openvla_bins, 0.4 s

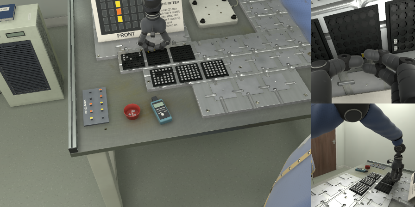R -5 -255 1518, 4 63 77, -100 -4 9, 0, tips 0 -11 159, 15 10 161, -15 9 160. Base. Camera 1046, -3 -63 -77

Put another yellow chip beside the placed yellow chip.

128 130 130 128 127 128 0 128 128 128 128 128 128 128 128 128 128 128 128
